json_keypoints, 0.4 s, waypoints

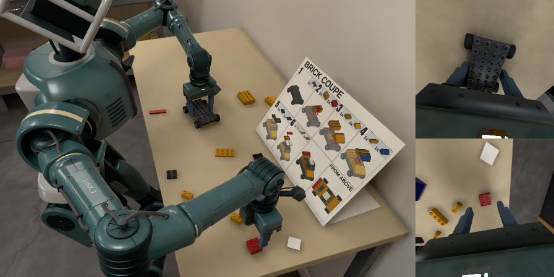R 486 -299 935, 1 0 -100, 39 -92 0, 54. L 337 232 893, 1 0 -100, -88 -47 -1, 71. Base. Camera 376 -737 1661, -1 73 -69, 100 1 -1
{"right": {"points": [485.0, -299.2, 1055.3, 471.5, -264.9, 935.2, 500.7, -333.3, 935.4]}, "left": {"points": [336.3, 232.0, 1012.5, 297.3, 210.9, 892.1, 377.5, 254.1, 893.0]}, "base": [0.0, 0.0, 0.000]}

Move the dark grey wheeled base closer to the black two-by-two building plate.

{"right": {"points": [484.9, -299.2, 1055.3, 471.4, -265.0, 935.2, 500.6, -333.3, 935.4]}, "left": {"points": [337.2, 232.0, 1008.2, 304.6, 214.6, 888.1, 370.3, 250.1, 888.3]}, "base": [-0.4, -0.3, 0.000]}
